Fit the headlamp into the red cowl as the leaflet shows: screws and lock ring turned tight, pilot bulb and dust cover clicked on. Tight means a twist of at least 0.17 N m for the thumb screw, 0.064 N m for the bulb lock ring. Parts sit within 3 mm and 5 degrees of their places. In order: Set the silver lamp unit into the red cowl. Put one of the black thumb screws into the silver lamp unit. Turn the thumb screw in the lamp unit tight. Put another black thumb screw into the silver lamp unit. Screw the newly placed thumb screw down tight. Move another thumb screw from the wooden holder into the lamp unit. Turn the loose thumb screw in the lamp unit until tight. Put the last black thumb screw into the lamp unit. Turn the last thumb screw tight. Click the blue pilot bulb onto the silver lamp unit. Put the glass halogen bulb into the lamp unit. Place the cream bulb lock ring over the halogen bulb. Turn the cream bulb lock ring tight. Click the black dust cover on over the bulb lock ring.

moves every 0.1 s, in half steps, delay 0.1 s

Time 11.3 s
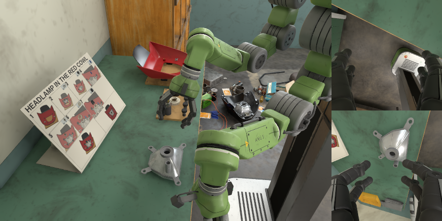C538 R499640410468591474594527478059t518462647i518537647m482537647r482462647e574616473 L519656330500600500474500596126t518574647i518426647m482426647r482574647e576610382

hold
hold
hold
hold
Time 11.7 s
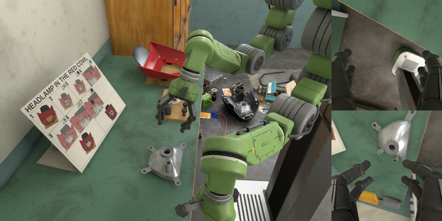C538 R499639408468591473594527480059t518462647i518537647m482537647r482462647e572616470 L520655328500600500472500596126t518574647i518426647m482426647r482574647e575610379

hold
hold
hold
hold
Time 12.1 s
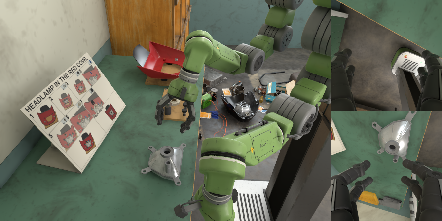C538 R498640407468591473594527480059t518462647i518537647m482537647r482462647e572615470 L519656327500600500472500596126t518574647i518426647m482426647r482574647e575610379

hold
R501500503501500498500
R490516494507500493500
R478532486515500483500
